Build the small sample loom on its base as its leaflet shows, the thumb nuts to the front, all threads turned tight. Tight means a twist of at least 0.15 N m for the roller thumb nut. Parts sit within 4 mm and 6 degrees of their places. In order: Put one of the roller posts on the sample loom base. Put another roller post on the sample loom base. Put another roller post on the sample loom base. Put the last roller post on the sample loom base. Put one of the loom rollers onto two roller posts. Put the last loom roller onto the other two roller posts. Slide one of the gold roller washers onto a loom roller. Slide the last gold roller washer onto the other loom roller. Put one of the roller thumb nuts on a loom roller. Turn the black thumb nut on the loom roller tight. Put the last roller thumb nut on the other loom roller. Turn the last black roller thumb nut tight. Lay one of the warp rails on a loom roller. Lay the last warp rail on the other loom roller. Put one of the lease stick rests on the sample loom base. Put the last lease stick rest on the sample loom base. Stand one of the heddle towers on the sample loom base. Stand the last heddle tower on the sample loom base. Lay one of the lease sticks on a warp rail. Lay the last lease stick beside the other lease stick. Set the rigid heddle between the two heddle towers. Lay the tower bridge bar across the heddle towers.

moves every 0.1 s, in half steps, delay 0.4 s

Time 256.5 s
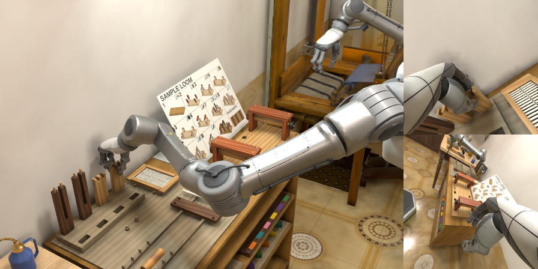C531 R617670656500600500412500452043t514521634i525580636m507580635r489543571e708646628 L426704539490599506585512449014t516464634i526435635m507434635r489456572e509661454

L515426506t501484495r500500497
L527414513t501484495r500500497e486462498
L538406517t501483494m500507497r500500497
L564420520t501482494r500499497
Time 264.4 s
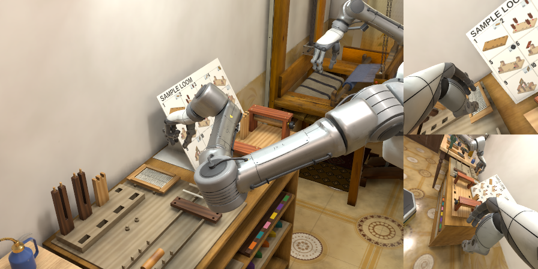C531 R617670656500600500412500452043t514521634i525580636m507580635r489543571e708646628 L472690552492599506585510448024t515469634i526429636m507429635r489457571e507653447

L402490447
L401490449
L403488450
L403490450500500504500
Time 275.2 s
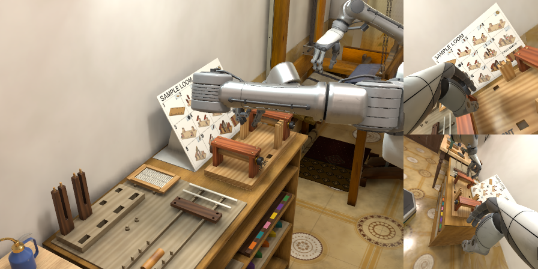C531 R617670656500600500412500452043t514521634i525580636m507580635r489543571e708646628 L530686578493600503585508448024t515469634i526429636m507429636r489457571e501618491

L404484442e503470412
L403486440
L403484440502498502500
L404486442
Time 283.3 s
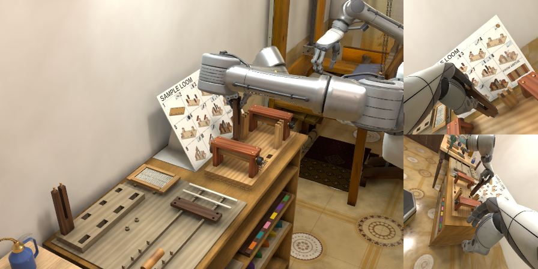C531 R617670656500600500412500452043t514521634i525580636m507580635r489543571e708646628 L527682604493600504585508448010t516463634i525436635m506437635r489453560e508614512

L497520496t496486495i500507498
L500512498t496486495e501502506
Lt496486495e503496506
Lt495486495
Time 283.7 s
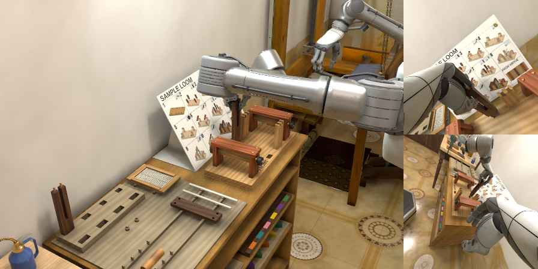C531 R617670656500600500412500452043t514521634i525580636m507580635r489543571e708646628 L525685604492600505582509444010t516463634i525436635m506437635r489453560e508616510

Lt495486495
Lt495486495
L500500498500498502500t495486495
L500502498500496502500t495486495
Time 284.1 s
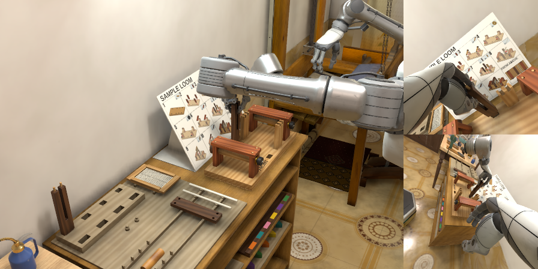C531 R617670656500600500412500452043t514521634i525580636m507580635r489543571e708646628 L526687604492600505582509444010t516463634i526437635m506437635r489453560e508616511

L502504498t495486495
L500506498t495486495
L500508496t495486495
L500510496t495486495
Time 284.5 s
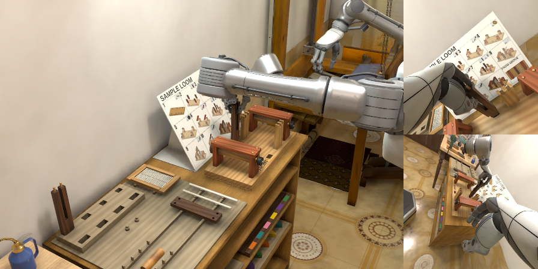C531 R617670656500600500412500452043t514521634i525580636m507580635r489543571e708646628 L525687604491600505583510445010t516463634i526437635m506437635r489453560e508616511

L500514498t495486495
L500516498t495486495
L500518498t495486495
L500516498t495486495
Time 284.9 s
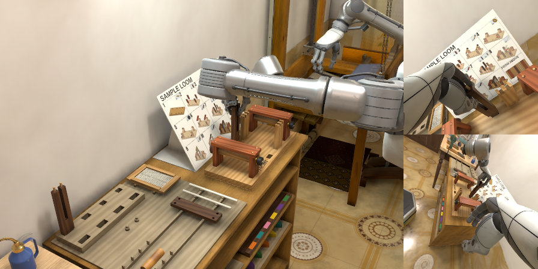C531 R617670656500600500412500452043t514521634i525580636m507580635r489543571e708646628 L526689604491600505583510446010t516463633i526437635m506437635r489453560e508617512

L500510496t495486495
Lt495486495i498507498
Lt495486496
L500500498t494486496
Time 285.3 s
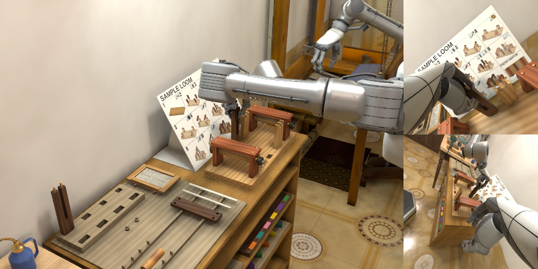C531 R617670656500600500412500452043t514521634i525580636m507580635r489543571e708646628 L525693604491600505583510446010t516463633i526437635m506437635r489453560e509620512

Lt496490497i499505498m500505498
Lt498496499i500502499m500502499
Lt500500499i501500500m500499500
Lt500501500i500499500
L500496498i500499500m500499500
L500474498t500501500i500499500m500499500
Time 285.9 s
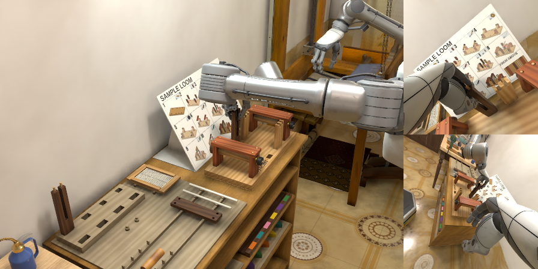C531 R617670656500600500412500452043t514521634i525580636m507580635r489543571e708646628 L526693604491599505583510446011t516464634i526436635m507437635r489453560e509621512

L499448496t500503500i500497500m500497500
L495430489i500497500m500497500e494458487
L489426478e489450474
L469440454i500497500m500497500r500502504e480458449
L446460431m500497500r500501506e473472424
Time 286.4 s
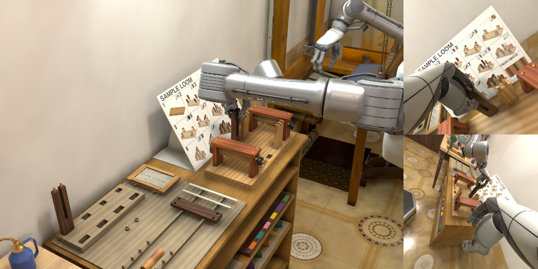C531 R617670656500600500412500452043t514521634i525580636m507580635r489543571e708646628 L525689604491599505583510446015t516466634i526435635m506435635r489453560e508618511

L432480417t500501500r500501506e473482410
L428494414r500501506e474488400
L428498416500498500500i500499500r500502505e480490401
L428498416e488486404
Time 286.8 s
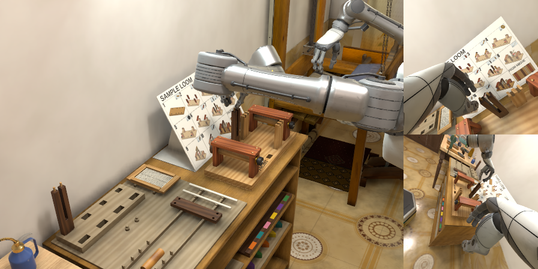C531 R617670657500600500412500452043t514521634i525580636m507580635r489543571e708646628 L519676595491599505583510446021t516468634i526431635m507431635r489455564e504609500

L428498416
L426498416500500500500r500500501
L426498418
L423496420
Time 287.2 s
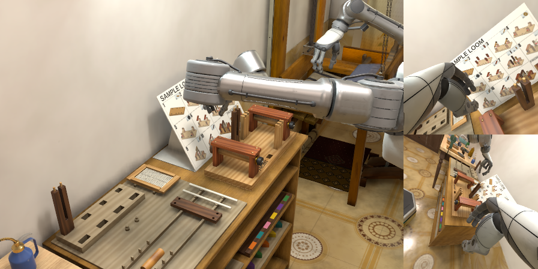C531 R617670656500600500412500452043t514521634i525580636m507580635r489543571e708646628 L504676578491599506584511446023t515469634i526430635m507430635r489457570e500606479

L421496422e513482425
L421494426502498500500e515482427
L418494427e516486434
L416494427e517486444
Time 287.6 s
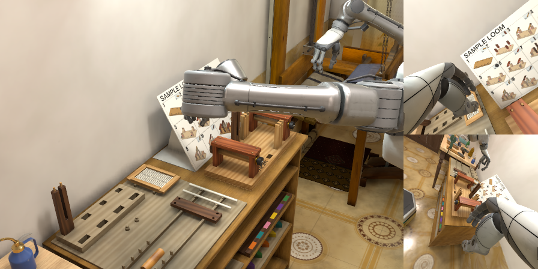C531 R617670656500600500412500452043t514521634i525580636m507580635r489543571e708646628 L488676561491599505584510446023t515469634i526429635m507430635r489457571e501604458

L416494429
L416492431
L416492433
L415490435
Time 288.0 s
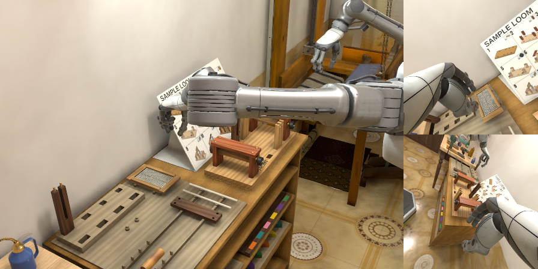C531 R617670656500600500412500452043t514521634i525580636m507580635r489543571e708646628 L470675545491599506584511447023t515469634i526429635m507430635r489457571e504600443

L414490433500498502500
L414490433
L416490433
L416490433
